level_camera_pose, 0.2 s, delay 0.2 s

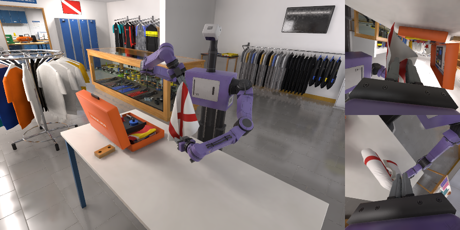R 75 299 1070, 50 86 -3, 85 -49 19, 6. L 49 619 1013, -44 17 88, -89 0 -45, 21. Base. Camera 776, 1 41 91, 100 -2 0
R519575517550586497585451519006 L512655503456517588411500455021 B500500500

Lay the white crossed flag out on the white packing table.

R519575517550586497585451519000 L512655504456517588411500455011
